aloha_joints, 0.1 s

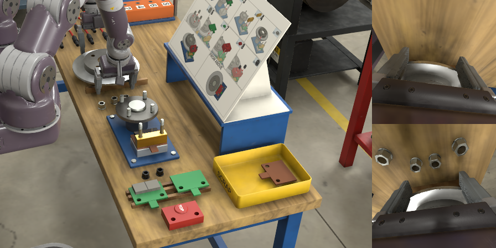R joints -44 50 23 82 49 17 -88, 379 186 42, 2 32 -95, -100 7 0, 94. L joints 39 39 45 62 17 47 -147, 396 401 49, -3 -31 -95, 100 -8 -1, 94. Torso joints 745. Base. Camera -112 -1325 1070, 35 72 -59, 91 -40 6
[0.685, 0.682, 0.793, 1.085, 0.299, 0.824, -2.569, 1.00, -0.766, 0.874, 0.394, 1.425, 0.850, 0.292, -1.539, 1.00, 0.745, 0.000, 0.000, 0.000]

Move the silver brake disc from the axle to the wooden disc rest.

[0.684, 0.676, 0.803, 1.097, 0.345, 0.833, -2.571, 1.00, -0.769, 0.866, 0.409, 1.392, 0.889, 0.320, -1.601, 1.00, 0.745, 0.000, 0.000, 0.000]
